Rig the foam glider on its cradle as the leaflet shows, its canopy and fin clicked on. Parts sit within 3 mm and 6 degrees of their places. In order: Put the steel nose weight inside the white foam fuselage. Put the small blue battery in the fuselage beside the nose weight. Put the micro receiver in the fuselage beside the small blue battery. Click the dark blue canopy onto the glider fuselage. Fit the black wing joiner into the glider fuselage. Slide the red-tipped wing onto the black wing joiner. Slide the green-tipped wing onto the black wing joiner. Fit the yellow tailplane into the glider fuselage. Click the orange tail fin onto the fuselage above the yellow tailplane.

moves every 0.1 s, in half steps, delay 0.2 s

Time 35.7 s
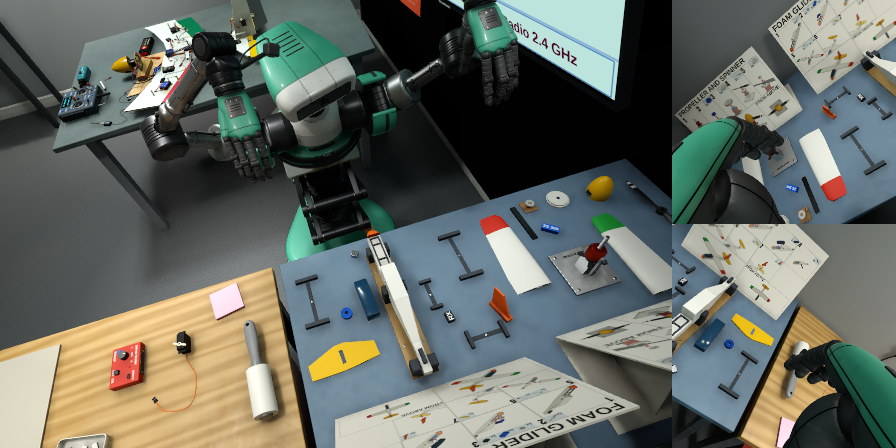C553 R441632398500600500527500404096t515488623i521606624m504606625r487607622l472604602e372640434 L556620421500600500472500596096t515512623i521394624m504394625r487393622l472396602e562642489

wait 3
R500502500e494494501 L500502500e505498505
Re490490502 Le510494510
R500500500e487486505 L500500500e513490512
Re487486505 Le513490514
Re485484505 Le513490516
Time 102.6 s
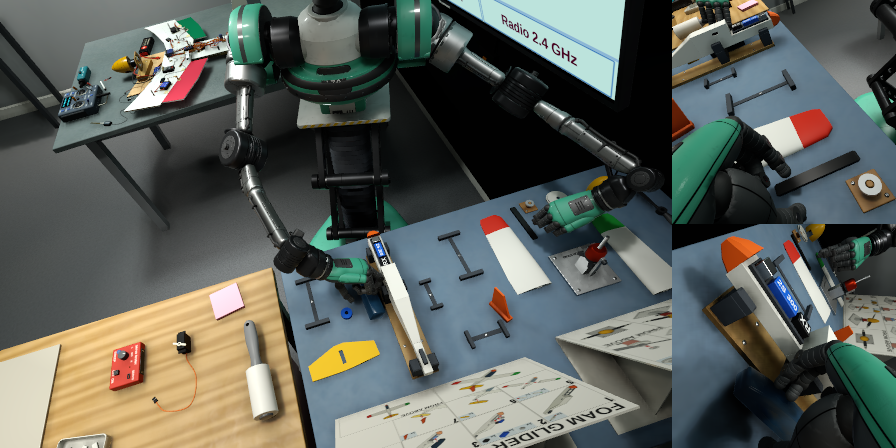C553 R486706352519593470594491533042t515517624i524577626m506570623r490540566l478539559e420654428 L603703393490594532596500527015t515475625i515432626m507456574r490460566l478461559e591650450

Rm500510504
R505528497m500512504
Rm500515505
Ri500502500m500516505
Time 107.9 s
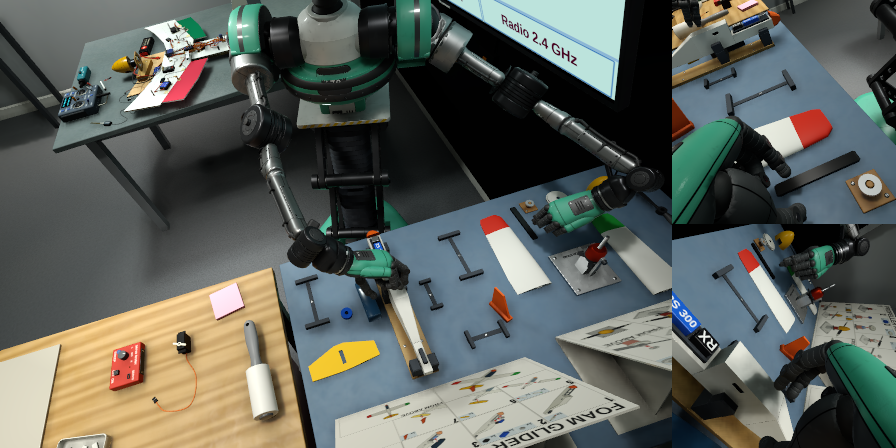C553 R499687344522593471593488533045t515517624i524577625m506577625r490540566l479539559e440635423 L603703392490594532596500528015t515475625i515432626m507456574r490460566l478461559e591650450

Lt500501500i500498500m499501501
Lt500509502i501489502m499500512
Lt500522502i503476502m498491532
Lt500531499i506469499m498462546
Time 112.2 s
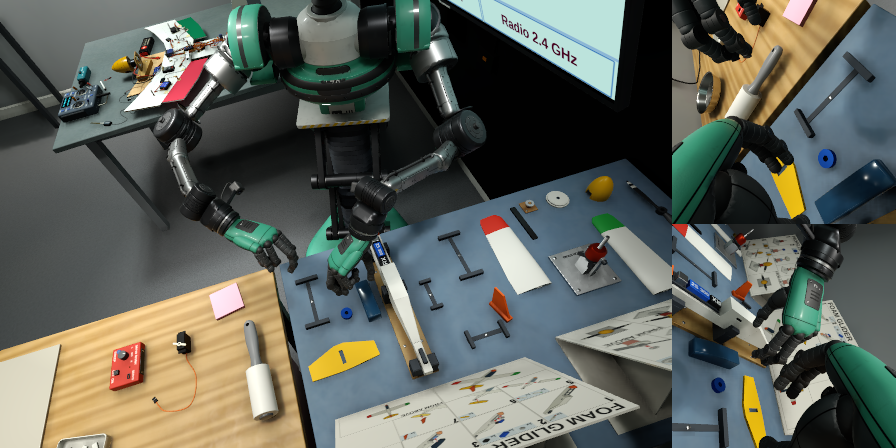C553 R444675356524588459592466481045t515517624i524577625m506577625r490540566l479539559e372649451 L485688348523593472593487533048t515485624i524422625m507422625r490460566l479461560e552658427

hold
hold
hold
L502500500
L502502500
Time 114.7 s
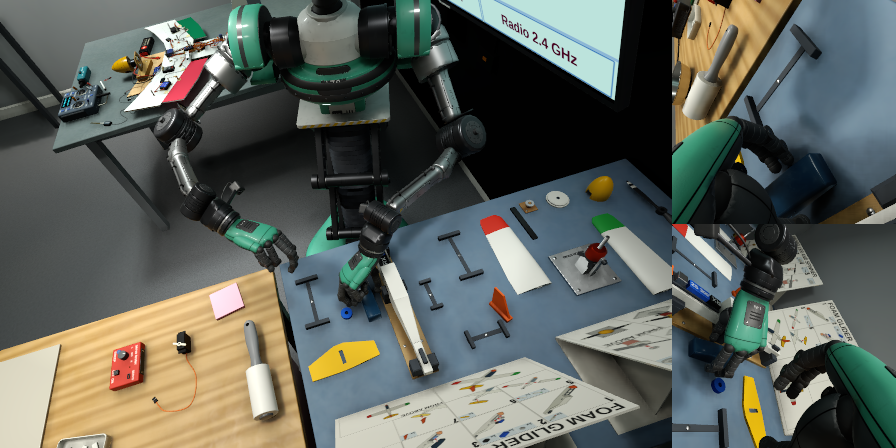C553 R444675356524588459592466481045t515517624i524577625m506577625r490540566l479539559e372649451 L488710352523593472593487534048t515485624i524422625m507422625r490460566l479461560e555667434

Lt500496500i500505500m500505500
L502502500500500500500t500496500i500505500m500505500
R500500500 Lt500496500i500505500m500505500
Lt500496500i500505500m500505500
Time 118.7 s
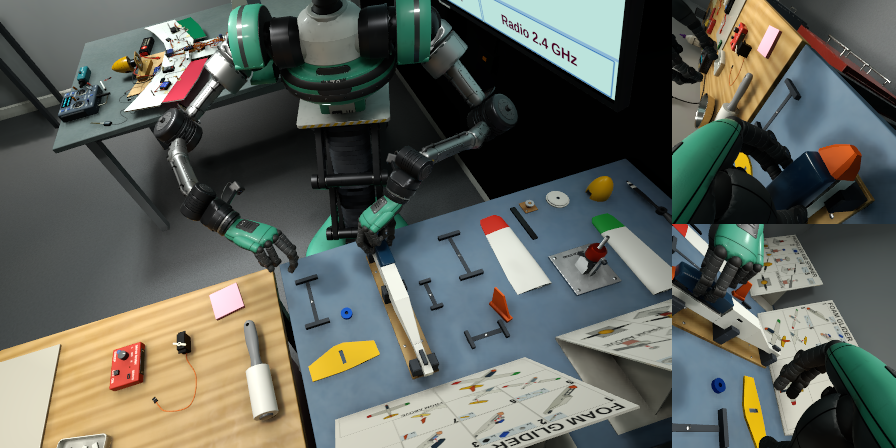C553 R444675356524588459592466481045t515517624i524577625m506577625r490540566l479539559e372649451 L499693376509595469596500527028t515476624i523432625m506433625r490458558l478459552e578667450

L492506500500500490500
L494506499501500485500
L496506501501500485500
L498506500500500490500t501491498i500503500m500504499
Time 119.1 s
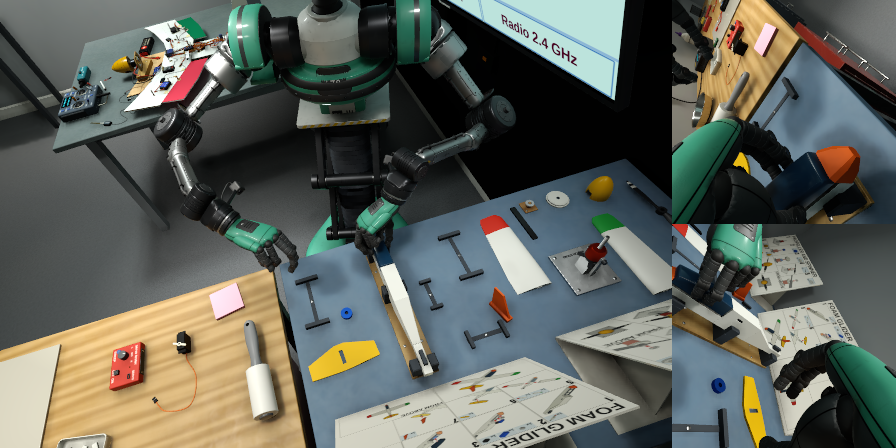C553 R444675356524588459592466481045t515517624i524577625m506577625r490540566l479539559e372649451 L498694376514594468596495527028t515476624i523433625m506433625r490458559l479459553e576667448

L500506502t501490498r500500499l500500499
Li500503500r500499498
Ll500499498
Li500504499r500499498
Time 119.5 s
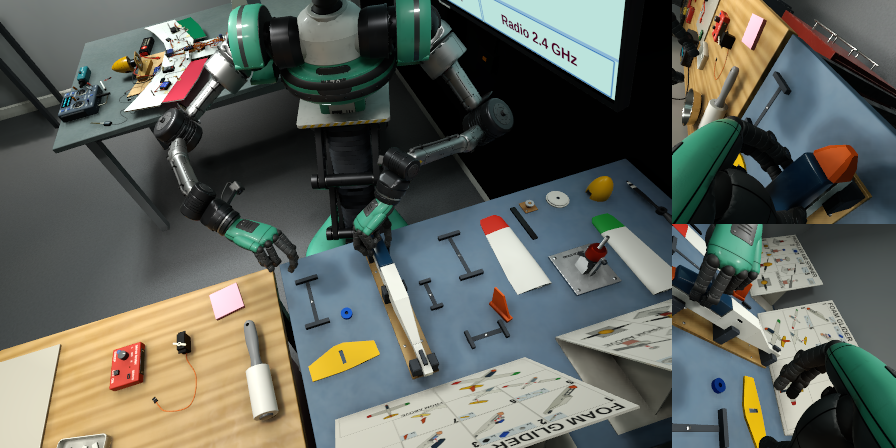C553 R444675356524588459592466481045t515517624i524577625m506577625r490540566l479539559e372649451 L498695376519593468596490527028t514477624i523433625m506434625r490458558l478459553e575667447

hold
hold
L500514502t502483496i499506499m500506498
L500522502t503475493i499510497m500510496r500500501
L500528502t503474492i499511497m500511496r499500500
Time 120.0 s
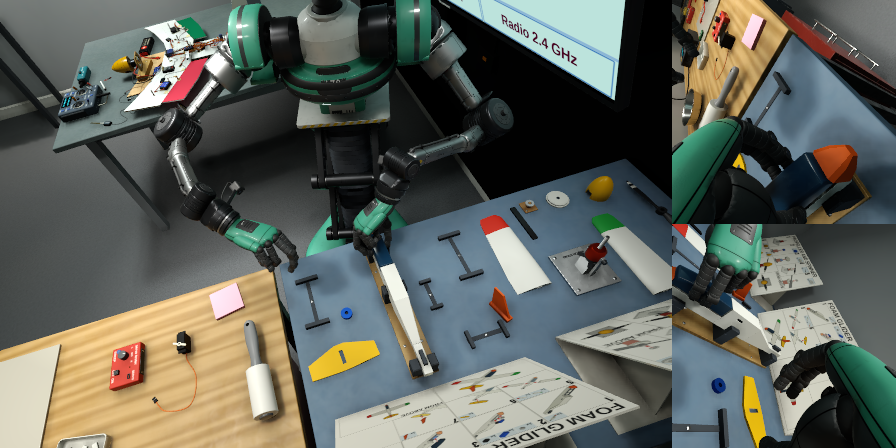C553 R444675356524588459592466481045t515517624i524577625m506577625r490540566l479539559e372649451 L498695376519593468596490527028t514476624i524433625m506434625r490457556l478458551e575667447

L502530502t504474492
L502530500t504474492i499511497r500500499
hold
hold
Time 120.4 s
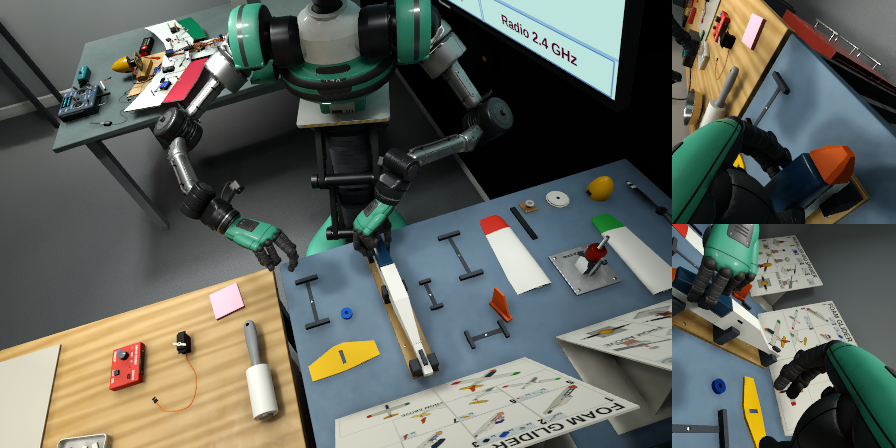C553 R444675357524588459592466481045t515517624i524577625m506577625r490540566l479539559e372649451 L498696377519593467596491527026t513476624i523435625m506435624r489457556l478458551e575668448

hold
L504532501t506464487i498515495m499513495
L504538501t506461485i498516495m499515494
L504542501
L504546499
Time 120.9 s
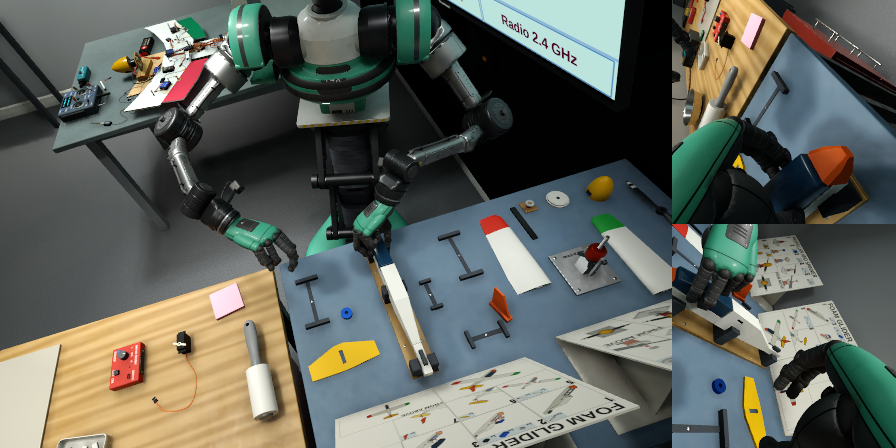C553 R444675357524588459592466481045t515517624i524577625m506577625r490540566l479539559e372649451 L498697377518592467596491527026t512477624i523436624m505436623r490457556l478458551e575668448

L504546499
hold
Lt507459484
hold
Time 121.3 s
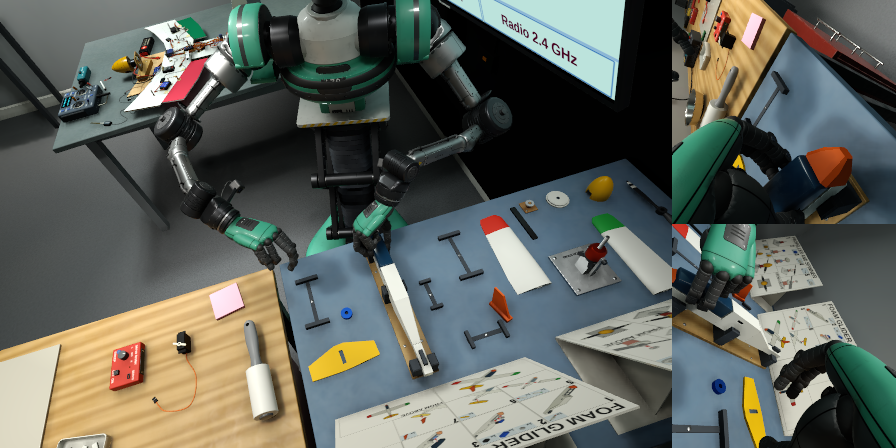C553 R444675357524588459592466481045t515517624i524577625m506577625r490540566l479539559e372649451 L497697376518592466596491528026t512478624i523437624m505438622r490457556l478458551e575668448

hold
L506526501t506466489i499511497m500509498
L506510501t505471492i499509498m500507499
L506496499t505475494i500507499m501506499
L504486501t504478495i500506499m501505499
L504486501t503481495i499506498
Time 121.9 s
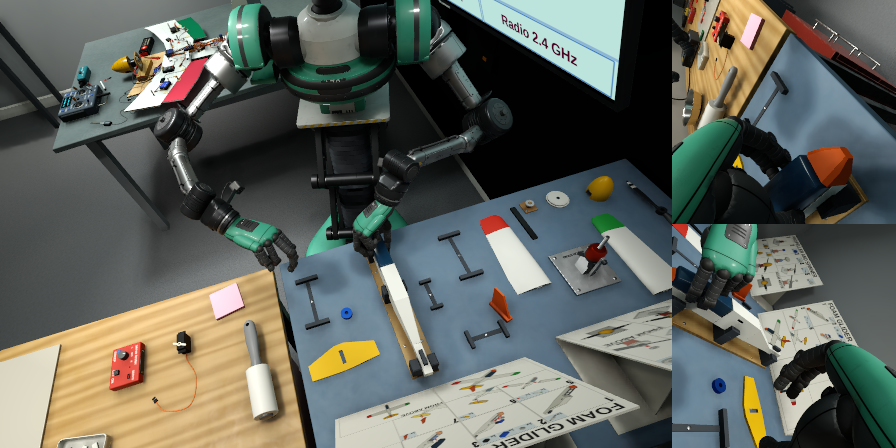C553 R444675356524588459592466481045t515517624i524577625m506577625r490540566l479539559e372649451 L498696376518593468596490527026t513477624i523435625m506436624r490457556l478458551e575668448

L502488502t502484496i499508497m499506498
Lt502486497
Lt502487497i499508498
Lt502487497
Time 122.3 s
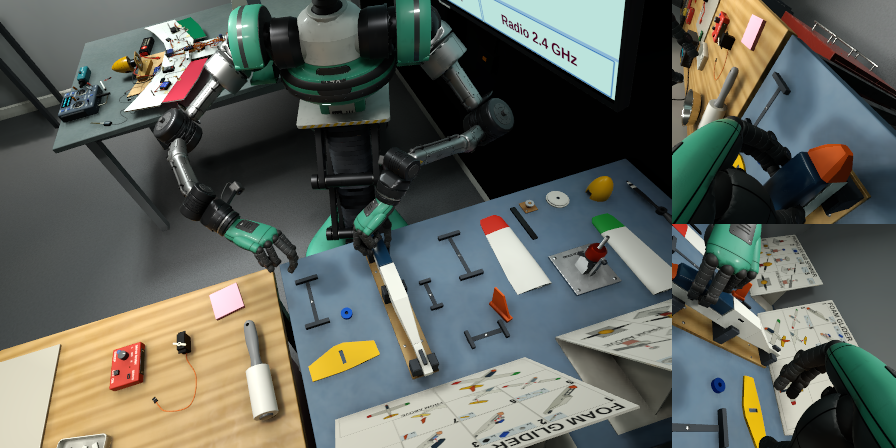C553 R444675356524588459592466481045t515517624i524577625m506577625r490540566l479539559e372649451 L498695377519593468596490527027t514476624i524434625m506434625r490457556l478458551e575667447

Li499507498
L500502502t501494499i499504499m500503499
L500506502t500501500i500501500m500501500
L502508502i500499500m500499500
L502506500t500501500i500498500m500498500
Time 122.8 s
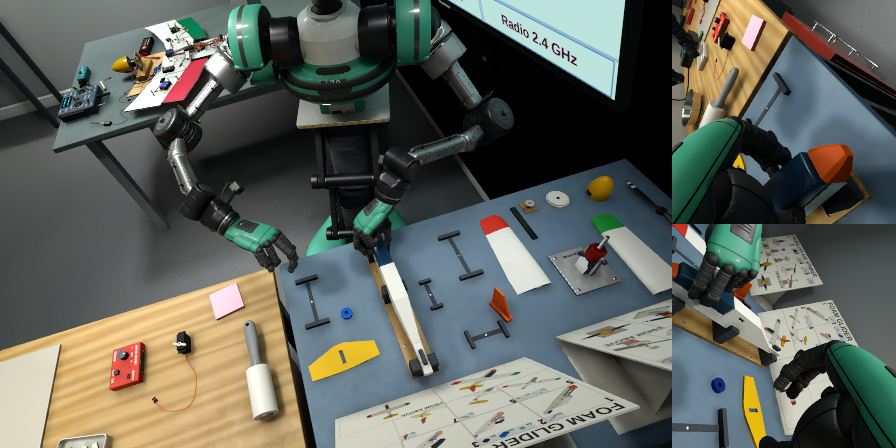C553 R444675356524588459592466481045t515517624i524577625m506577625r490540566l479539559e372649451 L498695377519593468596490527028t513477625i524433625m506434625r490457556l478458551e575667447

L502488500t500501500i500498500m500497500
L500460500t500503500i500498500m500497500
L500440500t501507500i500492500m500492500r500502503l500501503
L498438500i500491500m500492501r500503504
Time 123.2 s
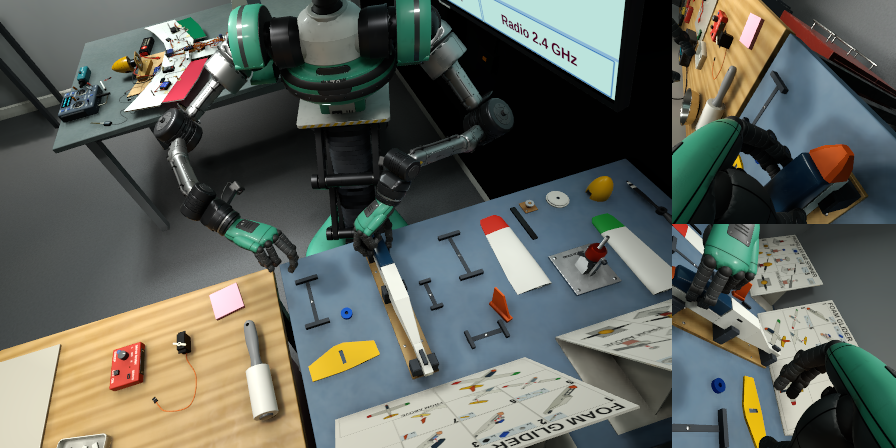C553 R444675356524588459592466481045t515517624i524577625m506577625r490540566l479539559e372649451 L498694377519593468596490527033t513479625i524431625m506431625r490457556l478458551e575667447

L498454502m500493501r500502506l501502506
L500476502t501501500m500497500l500501503
Ll500500503
Lr500500502l500500502
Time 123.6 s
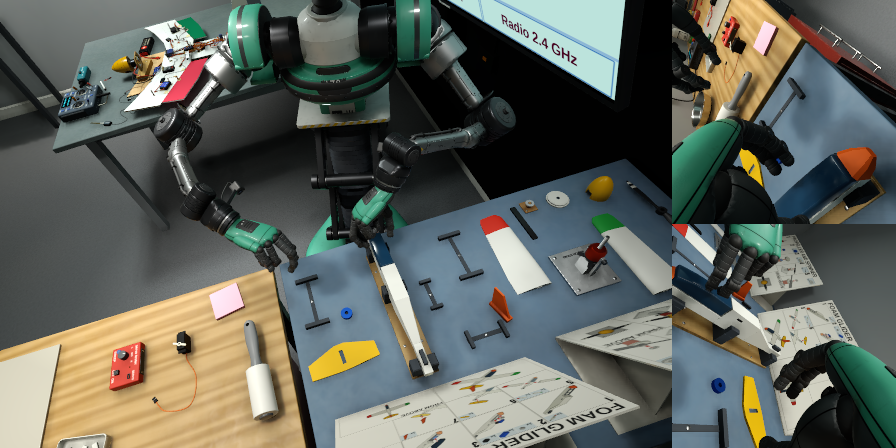C553 R444675356524588459592466481045t515517624i524577625m506577625r490540566l479539559e372649451 L498683377519593468596490527048t514485625i524422625m506422626r490460561l478460556e575664443

Lr500500502
hold
Lt500503500i499496501m500504498l501500501
Lt500511501i497487501m499520488r500500501
Lt500520500i494478500m499532468
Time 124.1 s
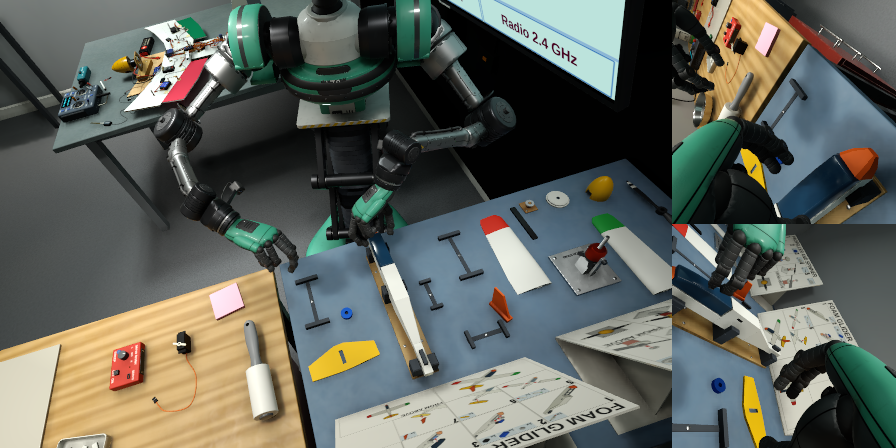C553 R444675356524588459592466481045t515517624i524577625m506577625r490540566l479539559e372649451 L498683377519593469596490527048t515485625i524421626m506423624r490460564l478460558e575664443

Lt500523498i494478497m500527459r500500501l500501501
Li494487497m501513468r500500501
Lm501501484
Lt500503499m501500492
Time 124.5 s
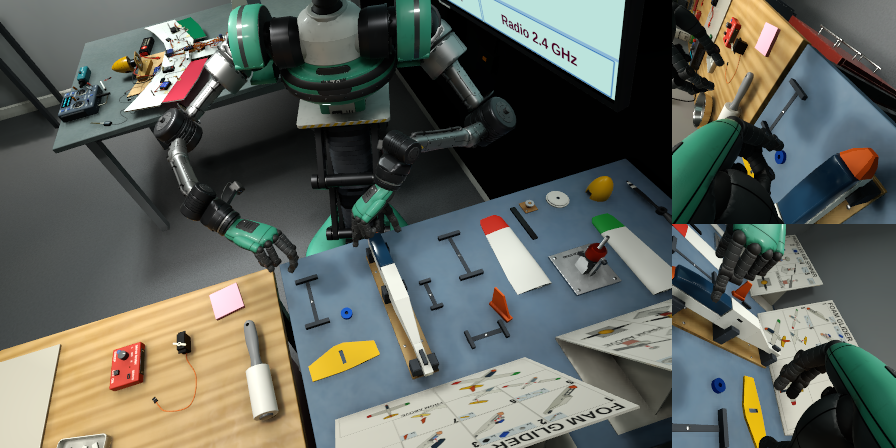C553 R444675356524588459592466481045t515517624i524577625m506577625r490540566l479539559e372649451 L498683377519593469596490527067t515509624i517398625m505456583r490460566l479461560e575664443

hold
Lm500501497
hold
hold
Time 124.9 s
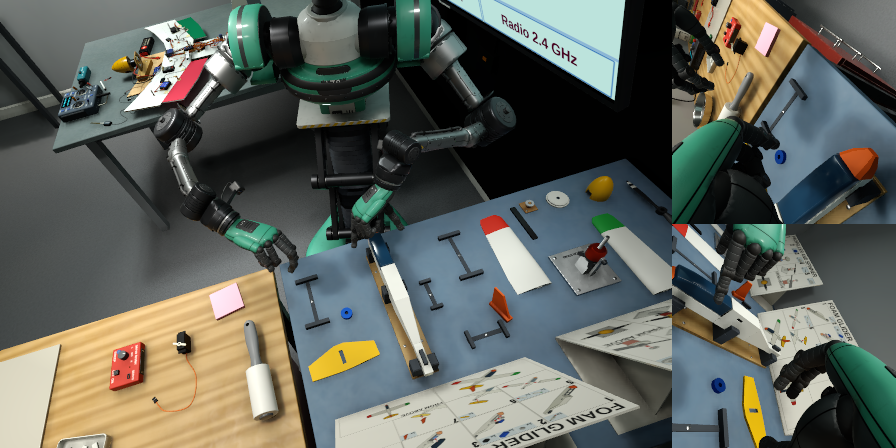C553 R444675356524588459592466481045t515517624i524577625m506577625r490540566l479539559e372649451 L498683377519593469596490527071t515512623i515395624m506456574r490460566l478461560e575664443

hold
L519488502t500491501i500504501
L542478506504500501500t500485502i500509502
L576484511509500504500t500485498i500512501
L599500514513500505500t500487492i500513496
L616514517518498507500t501488485i500511492
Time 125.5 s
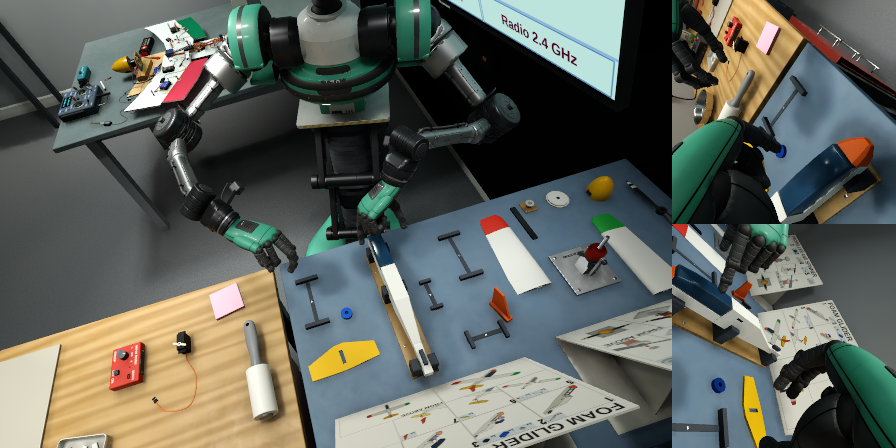C553 R443675356524588459592466481045t515517624i524577625m506577625r490540566l479539559e372649451 L506681378518594471596490527053t515498624i515404626m506456574r490460566l478461560e580662446

L622520518522498510500t501490485i500511485
L624522517525498511500t501489490i501511486
L624522517527498511500t501488496i502510491
L624522517527498511500t501492499i502510497
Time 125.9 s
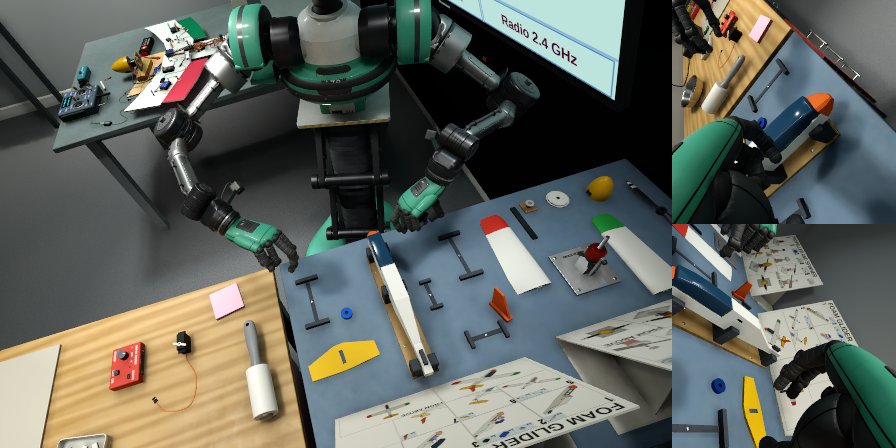C553 R444675356524588459592466481045t515517624i524577625m506577625r490540566l479539559e372649451 L530684382512598484596492526030t516484608i515421611m506456574r490460566l478461560e593655459

L624522515529498512500t501498499i501506499
L626524515529498512500t500501500i500505500
L624524515529498512500t500501500
L626524517527498511500t500499500
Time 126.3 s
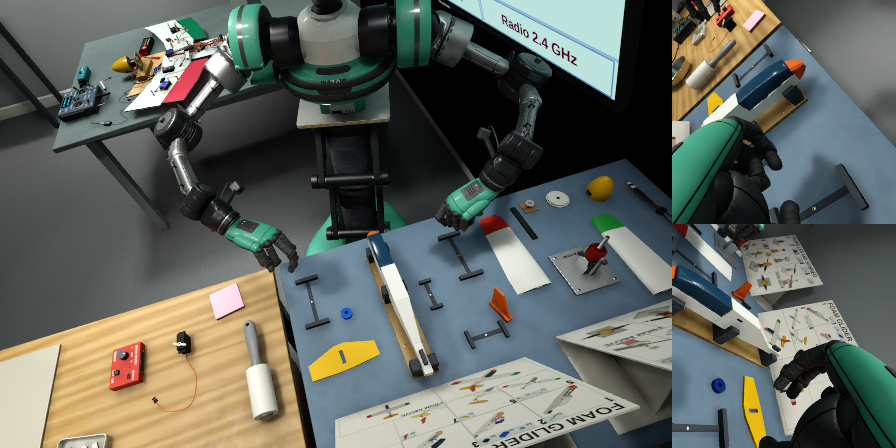C553 R444675356524588459592466481045t515517624i524577625m506577625r490540566l479539559e372649451 L554689385504600503596496527018t517477606i517431608m506456574r490460566l478461560e599650466

L624524515527498511500t500498499i501503499
L624524515524500509500t501489496i502511495m500500498r500500498l501499498
L622526516524500509500t500499500i500502500m500500501r500500501l501500500
L615528515520500506500t500500501i499497501m500500501r500500501
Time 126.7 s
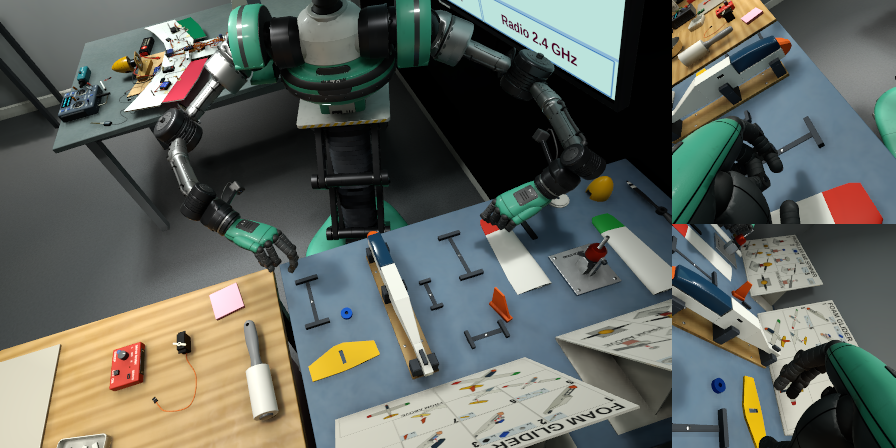C553 R444675356524588459592466481045t515517624i524577625m506577625r490540566l479539559e372649451 L579694389495598521596499527012t517473605i518436606m506456574r490460565l479461559e599649464

L601530514515500505500m500500501r500500501l500500501
L576532511511500502500
L551530508
L525520503
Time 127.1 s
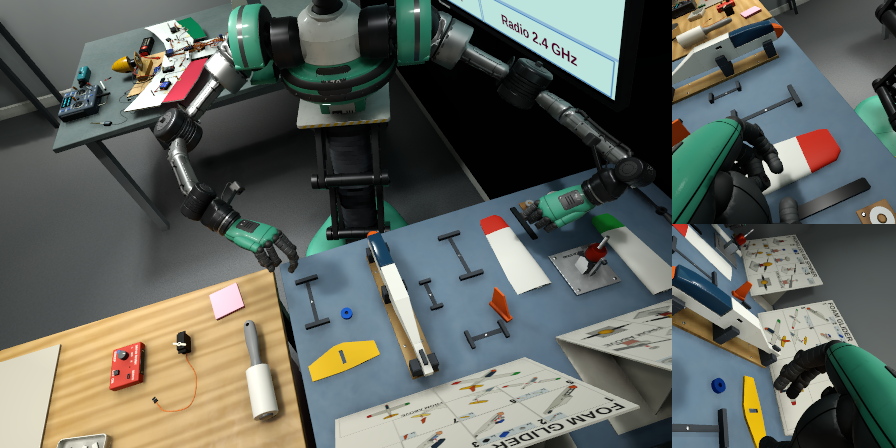C553 R444675356524588459592466481045t515517624i524577625m506577625r490540566l479539559e372649451 L600699392489594531596501528013t517473606i517433607m506457574r490460566l479461560e595648455

hold
hold
hold
hold
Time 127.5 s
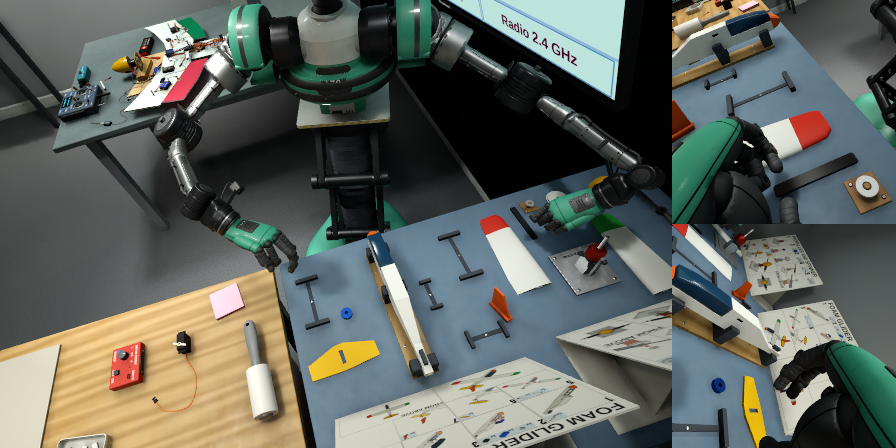C553 R444675356524588459592466481045t515517624i524577625m506577625r490540566l479539559e372649451 L603702393490594533596500528014t517473606i517433607m506457574r490460566l479461560e593648452

L489512508
L477526517
L466540525502498498500
L463544528
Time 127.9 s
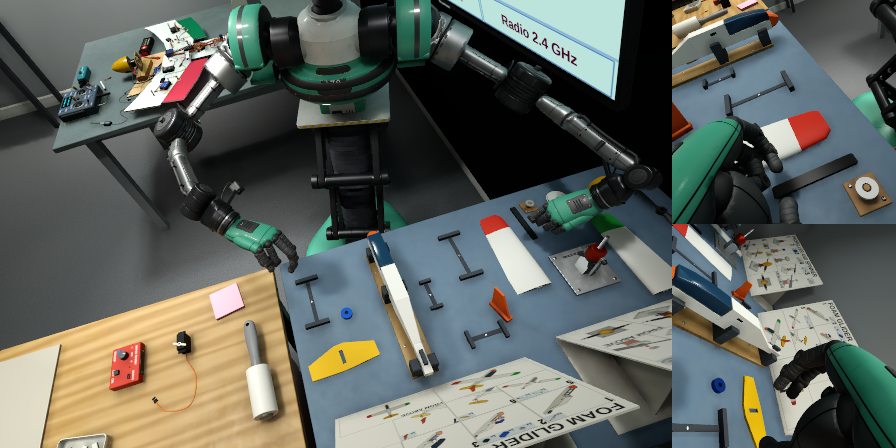C553 R444675356524588459592466481045t515517624i524577625m506577625r490540566l479539559e372649451 L601704394491594533596500528014t517473606i517433607m506457574r490460566l479461560e594650455

L470546525
L479542517
L489532506
L495522503
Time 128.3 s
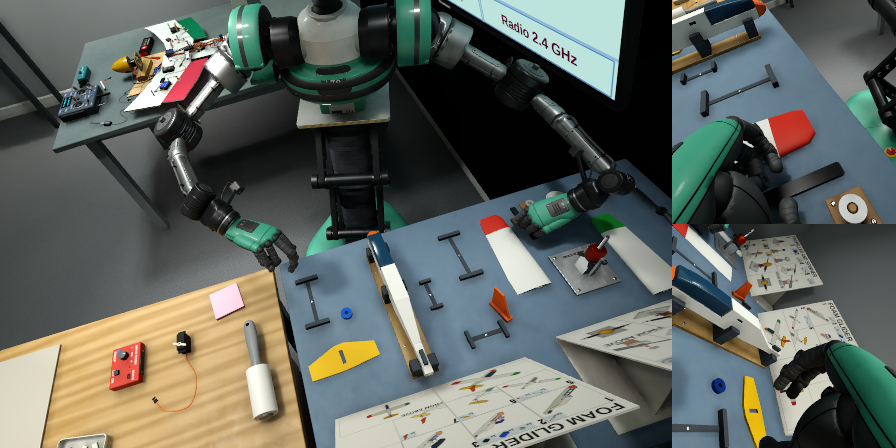C553 R444675356524588459592466481045t515517624i524577625m506577625r490540566l479539559e372649451 L595713399492594533596498529014t517473606i517433607m506457574r490460566l479461560e596653462

L498512500
hold
hold
L500502500496500501500t500497500i500502500
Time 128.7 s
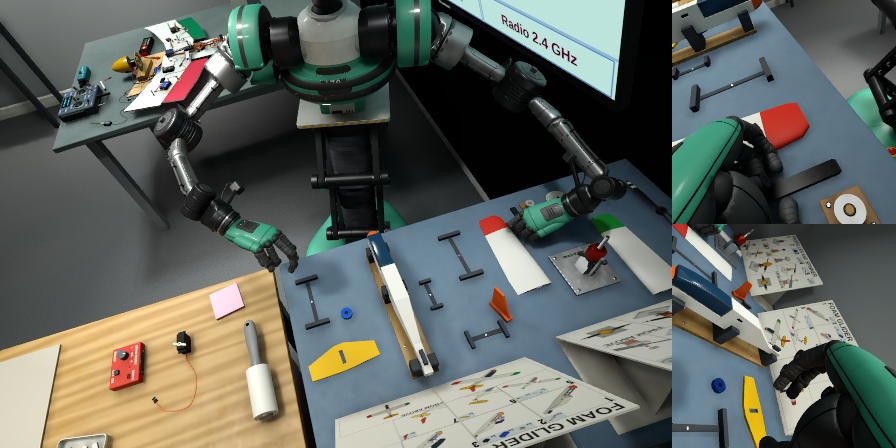C553 R444675356524588459592466481045t515517624i524577625m506577625r490540566l479539559e372649451 L595716399491594533596499529014t517473606i517433607m506457574r490460566l479461560e595654462

L500504500492500502500t500495500i500504500
Li501505500
Li501505500
Li501505500
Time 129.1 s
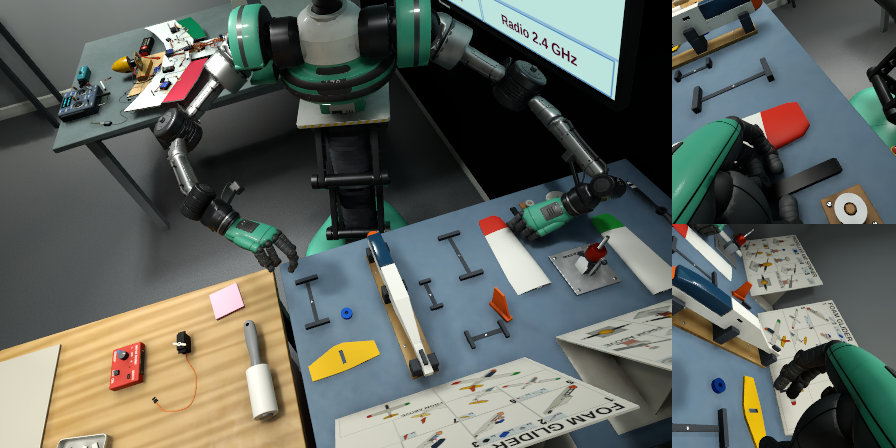C553 R444675356524588459592466481045t515517624i524577625m506577625r490540566l479539559e372649451 L595716399491595530596500529009t518470606i518436607m506457574r490460566l479461560e596654464

Lt499498500i500505500
Lt499498500i500505500
Lt499497500i500505500
Lt500501501i500501500
